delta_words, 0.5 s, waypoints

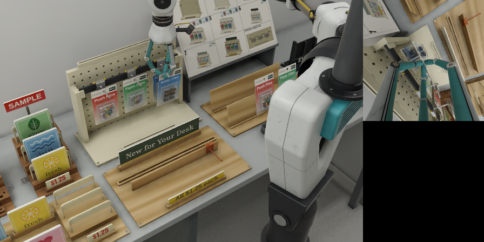R -57 838 1169, -2 99 10, -42 9 -90, 0, tips 0 -4 199, 7 5 199, -5 3 199. Base. Camera 1048, 0 66 75, 100 0 0

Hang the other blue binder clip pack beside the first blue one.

R left 10 down 4 away 14 tipaway 0 open 1t500508497i489493495m509495496 B500500500
